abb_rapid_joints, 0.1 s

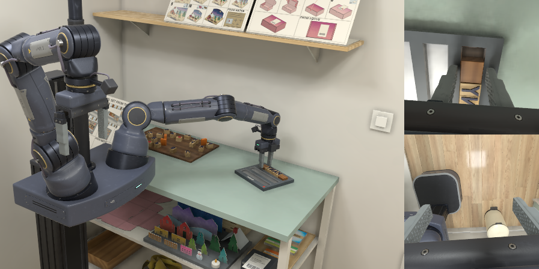R joints 12 6 3 65 -21 105 -15, 388 -401 501, 0 0 -100, 0 -100 0, 110. L joints 37 73 -69 39 57 71 82, 411 699 35, 0 0 -100, 44 90 0, 38. Torso joints 580. Base. Camera 1080 -1089 892, -46 81 -36, 86 51 5
T_ROB_R: MoveAbsJ [11.6,6.0,2.6,64.8,-20.7,105.0,-15.2], vmax, fine, tool0;
T_ROB_R: g_MoveTo 110.0;
T_ROB_L: MoveAbsJ [36.7,72.7,-68.8,39.4,56.8,71.4,81.6], vmax, fine, tool0;
T_ROB_L: g_MoveTo 37.9;
Set_torso [579.6];
Set_base [0.0,0.0,0.0];

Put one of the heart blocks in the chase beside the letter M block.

T_ROB_R: MoveAbsJ [11.6,6.0,2.6,64.8,-20.7,104.9,-15.2], vmax, fine, tool0;
T_ROB_L: MoveAbsJ [35.5,71.3,-71.0,40.5,57.7,73.3,81.0], vmax, fine, tool0;
Set_base [0.1,0.0,0.0];
